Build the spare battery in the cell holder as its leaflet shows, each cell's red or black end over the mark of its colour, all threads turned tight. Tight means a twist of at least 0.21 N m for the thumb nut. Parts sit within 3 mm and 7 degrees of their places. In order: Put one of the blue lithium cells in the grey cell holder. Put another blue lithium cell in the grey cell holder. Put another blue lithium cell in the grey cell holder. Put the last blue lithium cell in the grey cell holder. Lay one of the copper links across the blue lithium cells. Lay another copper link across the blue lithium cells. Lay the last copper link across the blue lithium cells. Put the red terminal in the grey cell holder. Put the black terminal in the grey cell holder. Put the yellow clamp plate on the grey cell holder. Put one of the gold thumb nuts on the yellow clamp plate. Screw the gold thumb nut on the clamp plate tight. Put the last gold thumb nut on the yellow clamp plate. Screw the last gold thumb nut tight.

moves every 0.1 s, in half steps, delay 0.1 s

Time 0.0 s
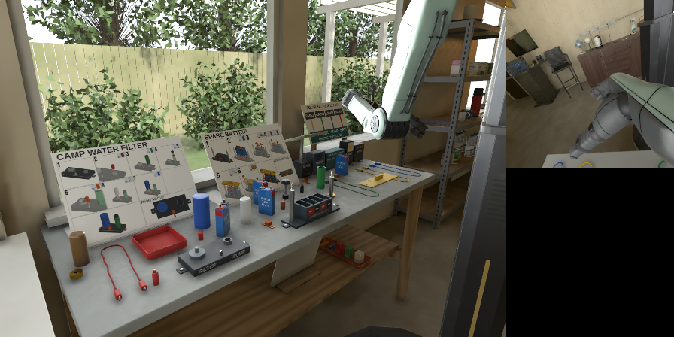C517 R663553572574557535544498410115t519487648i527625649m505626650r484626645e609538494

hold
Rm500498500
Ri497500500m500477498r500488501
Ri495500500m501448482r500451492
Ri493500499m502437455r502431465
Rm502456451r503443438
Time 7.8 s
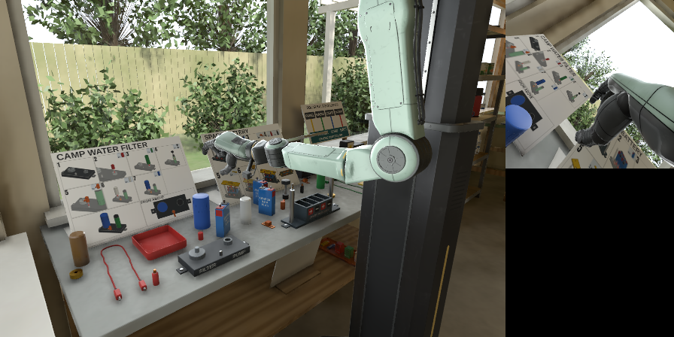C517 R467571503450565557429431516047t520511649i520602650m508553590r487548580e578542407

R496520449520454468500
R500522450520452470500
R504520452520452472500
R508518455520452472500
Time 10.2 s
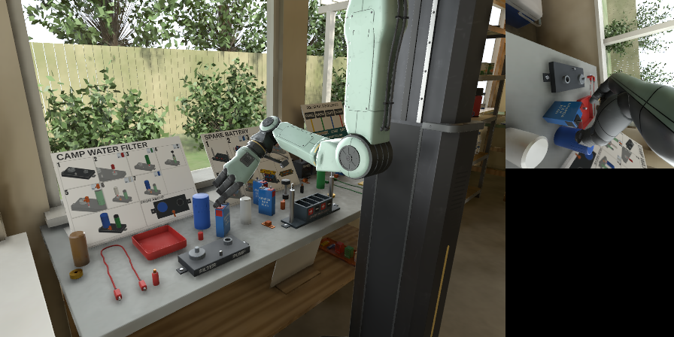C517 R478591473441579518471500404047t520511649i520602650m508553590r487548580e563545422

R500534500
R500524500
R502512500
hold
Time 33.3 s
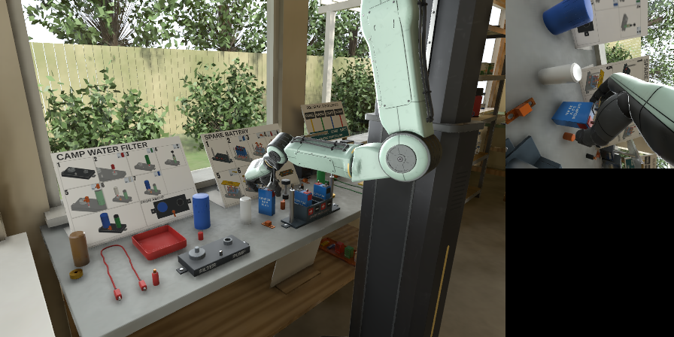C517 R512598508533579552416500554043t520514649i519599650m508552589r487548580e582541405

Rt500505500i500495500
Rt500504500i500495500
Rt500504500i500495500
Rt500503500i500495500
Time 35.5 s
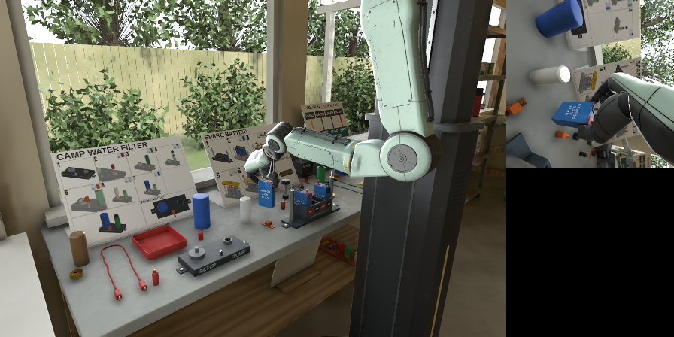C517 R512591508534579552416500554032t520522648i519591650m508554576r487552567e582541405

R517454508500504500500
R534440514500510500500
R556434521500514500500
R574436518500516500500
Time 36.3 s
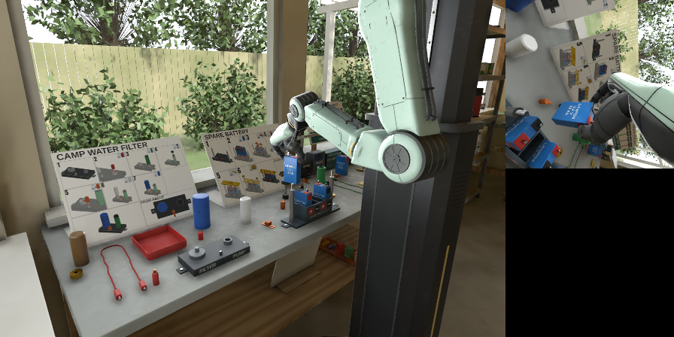C517 R538569512541580544427499569032t520522648i519591650m508554576r487552567e578539395

R590488471500518498500
R564514476500514498500
R534540484
R513554494
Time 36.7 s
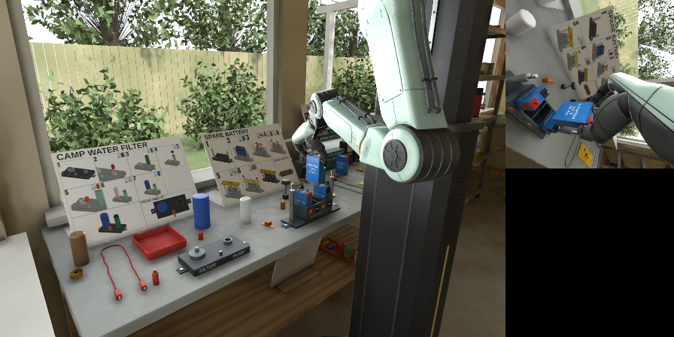C517 R555571506546580539435500576032t520522648i519591650m508554576r487552567e572534381

R502554498500502498500
R500546500
R500534500
R500518498
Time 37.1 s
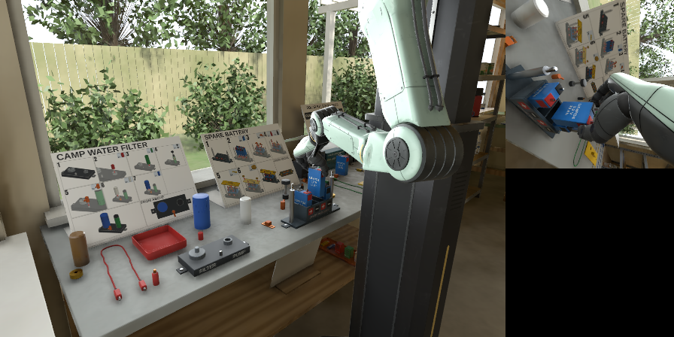C517 R555581506547579539436500577032t520522648i519591650m508554576r487552567e573533380

R500506498
R500500500
hold
hold
hold
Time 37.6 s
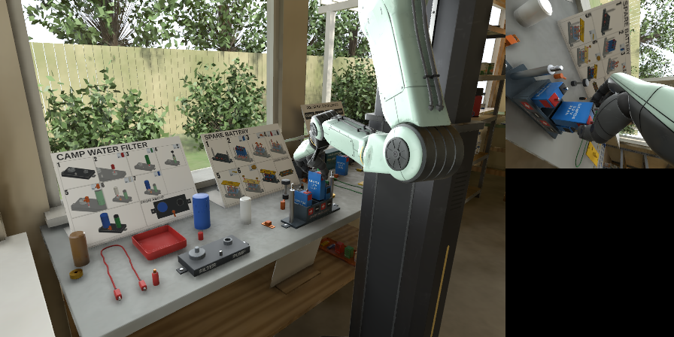C517 R555582506547579539436500577032t520522648i519591650m508554576r487552567e573533380

R498498500
R498500500
R498504500
R500506500
R500506498
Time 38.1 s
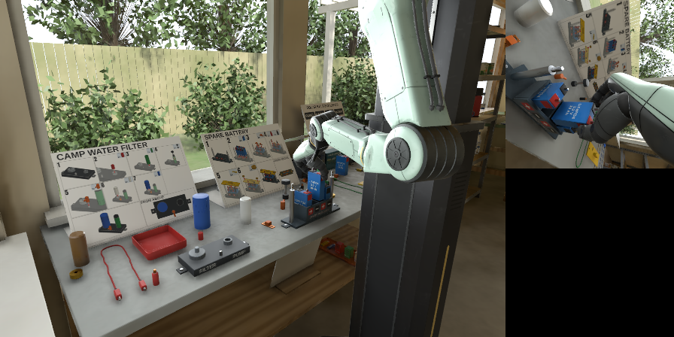C517 R555583506547579539436500577032t520522648i519591650m508554576r487552567e573533380

R500508498
R500514500
R500518500
R500524500
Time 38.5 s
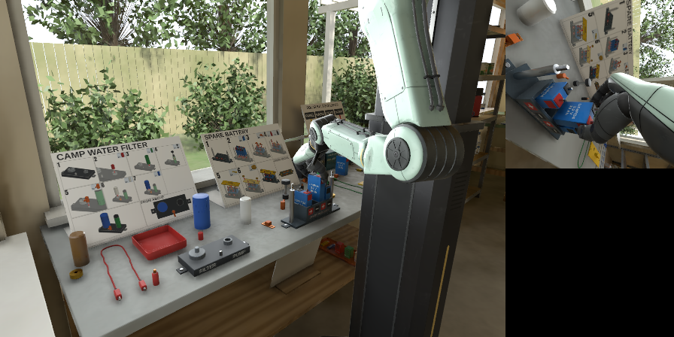C517 R555586506547579539436500577032t520522648i519591650m508554576r487552567e573533380

R498528500
R498528500
R500526498
R500522498
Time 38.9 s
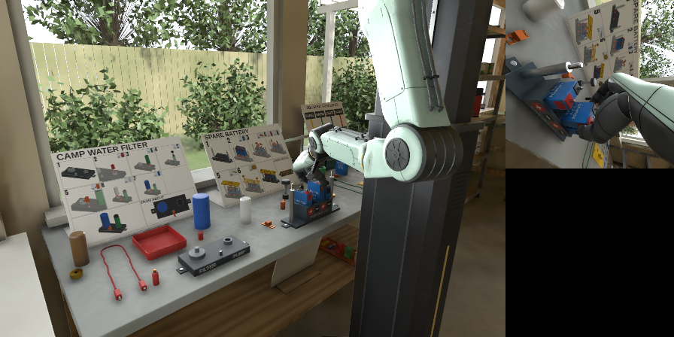C517 R555593506547579539436500577032t520522648i519591650m508554576r487552567e573534381

R500518500500500502500
R500512500
R500508500
hold
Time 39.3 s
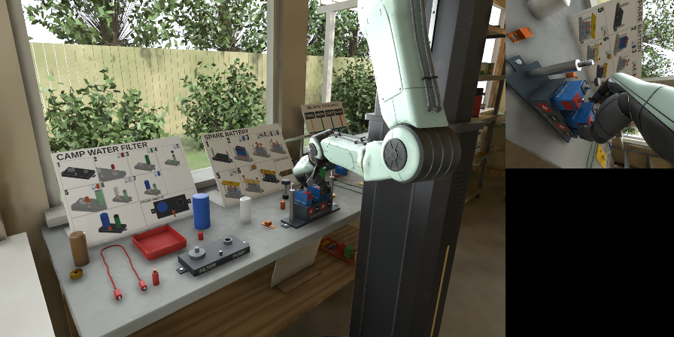C517 R555596506547580539436500577032t520522648i519591650m508554576r487552567e573534381

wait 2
R500500498t500510499i501489499
Rt499500500i500499500
R500498500t500499500i500501500
hold
Rt500499500
R500500500i500501500
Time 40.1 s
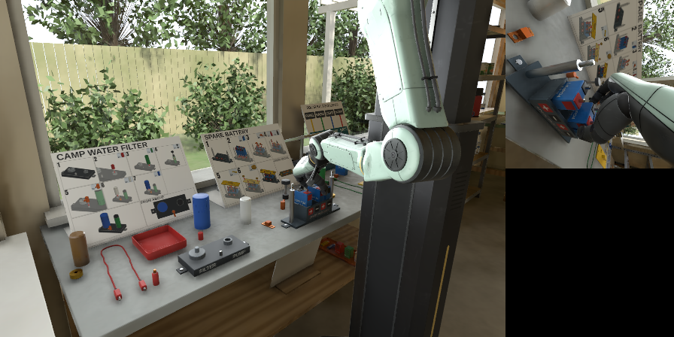C517 R555596506546580539436500577036t519519649i519593650m508554576r487552567e573534381

Rt500495500i500505500m500500501r500500501
Rt500494500i500506500m500499506r500498505
Rt500496500i500504500m500500507r500497508
Rt500499500i500501500m500500507r500497508
Rm500499506r500499506
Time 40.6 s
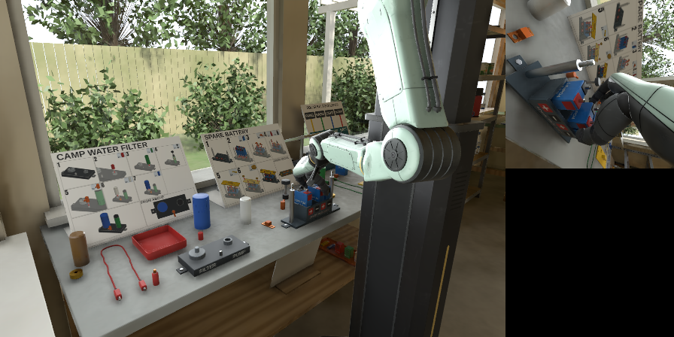C517 R555596506546580539436500577043t519514649i519598650m508554582r487549574e573534381

Rm500499505r500500504
Rm500499504
hold
R500490500
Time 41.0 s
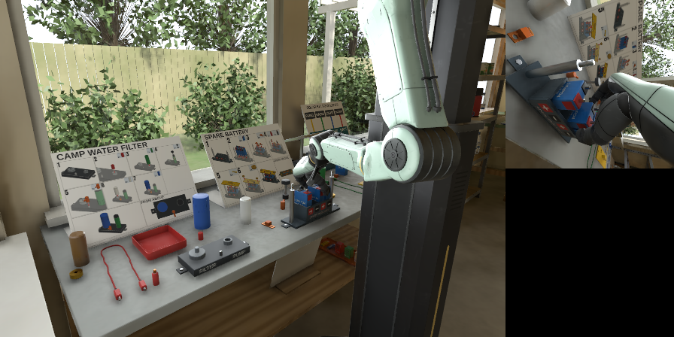C517 R555596506546580539436500577042t519514649i519598650m508553589r487549579e573534381

R500474500m500500501
R500458502
R499442510
R499432526
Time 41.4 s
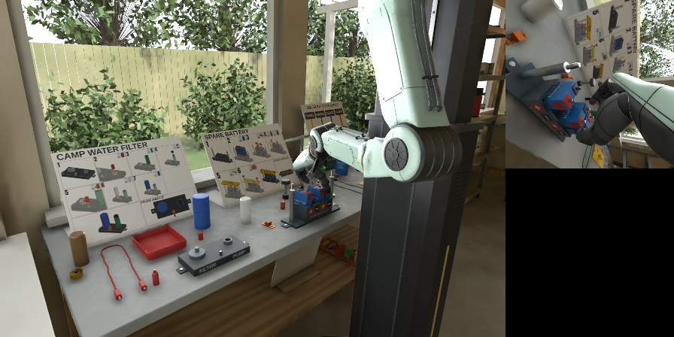C517 R555589506546580539436500577042t519514649i519598650m508553590r487549579e573534380

R498432548
R496436560
R497440558
R498448546
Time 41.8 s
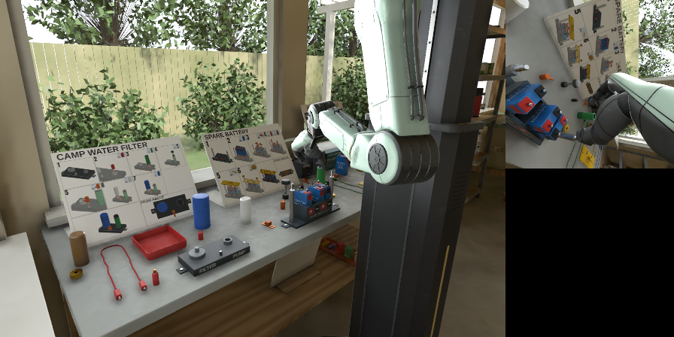C517 R554573518546580539436500577042t519514649i519598650m508553590r487549579e568539392

R500460534
R499474520
R499490508
hold
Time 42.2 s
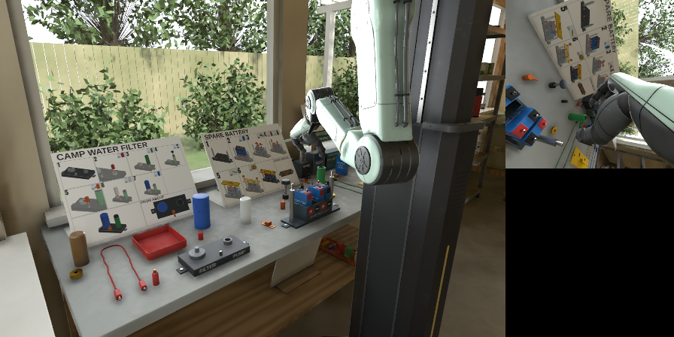C517 R554567523546580539436500577042t519514649i519598650m508553590r487549579e566541399

hold
hold
B497500500
B492500502
B486500503
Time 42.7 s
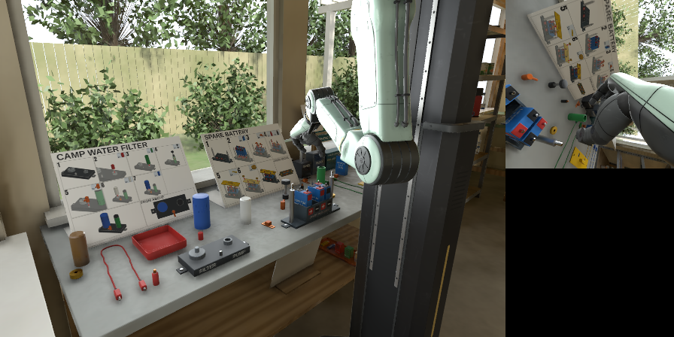C517 R555567523546580539436500577042t519514649i519598650m508553590r487549579e567541399

B480500504
B474500505
B468500506
B464500507
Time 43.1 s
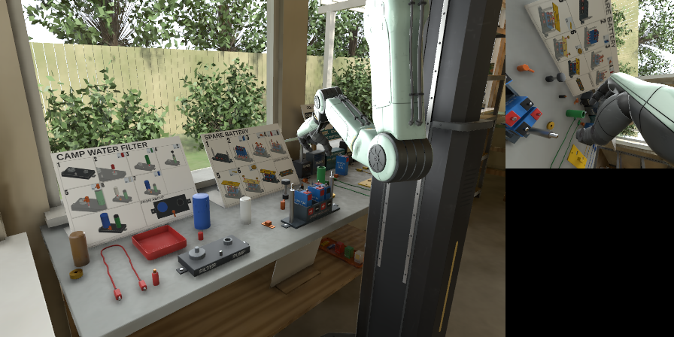C517 R564567528546580540435500576042t519514649i519598650m508553590r487549579e578541404

B459500509
B455500510
B451500511
B447499512
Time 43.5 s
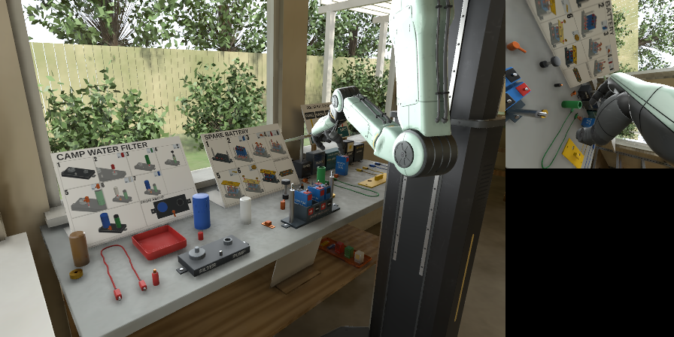C517 R577567535545580541433500574042t519514649i519598650m508553590r487549579e592541411

B443499513
B441499512
B440499513
B438499513
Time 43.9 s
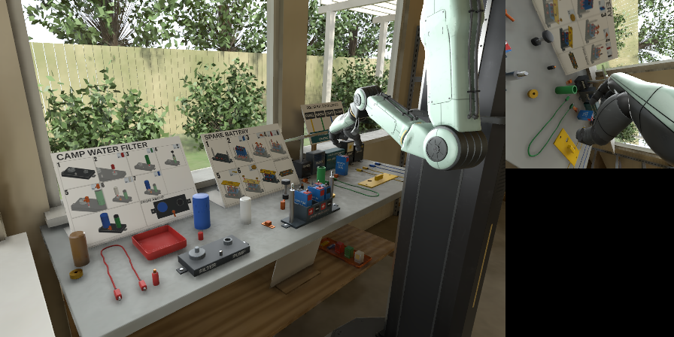C517 R598567548543580543429500571042t519514649i519598650m508553590r487549579e621541426

B437499513
B436499514
B436499514
B437499514
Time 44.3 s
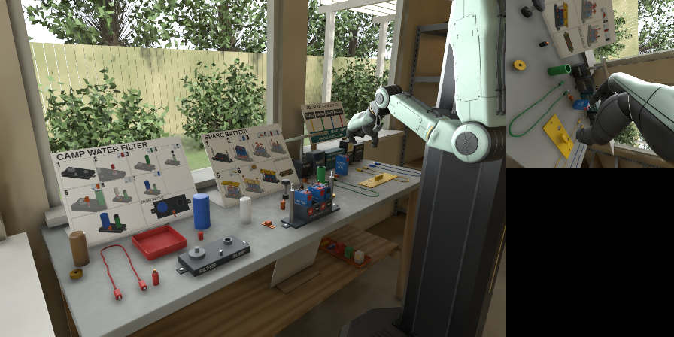C517 R619567562541580545426500568042t519514649i519598650m508553590r487549579e647541440

B439499513
B440499512
B442499512
B445499512
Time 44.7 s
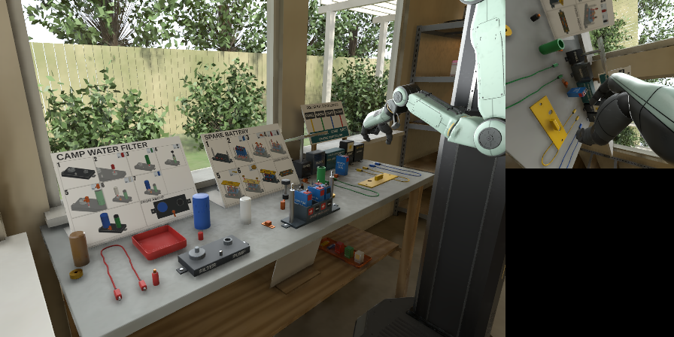C517 R637567575539580546423500564042t519514649i519598650m508553590r487549579e671541455

B448499511
B452500510
B457500509
B461500509
